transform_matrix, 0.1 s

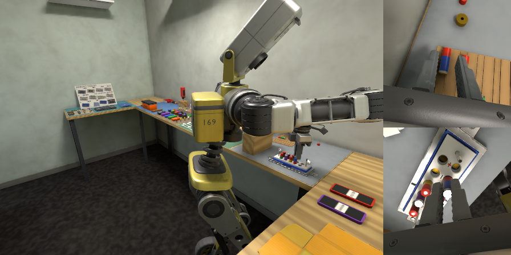R 359 33 66, 1 0 -100, -21 -98 0, 12. L 554 379 48, 46 -54 -71, -77 -64 0, 24. Base. Camera -160 -718 498, 4 94 -33, 100 -6 -4
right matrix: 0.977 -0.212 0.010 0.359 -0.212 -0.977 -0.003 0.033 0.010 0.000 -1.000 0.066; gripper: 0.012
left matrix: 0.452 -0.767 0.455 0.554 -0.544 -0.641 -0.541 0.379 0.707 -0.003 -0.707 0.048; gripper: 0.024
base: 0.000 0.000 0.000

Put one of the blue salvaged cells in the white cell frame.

right matrix: 0.977 -0.211 0.010 0.359 -0.211 -0.977 -0.003 0.033 0.010 0.001 -1.000 0.066; gripper: 0.000
left matrix: 0.452 -0.767 0.455 0.554 -0.544 -0.641 -0.541 0.379 0.707 -0.003 -0.707 0.044
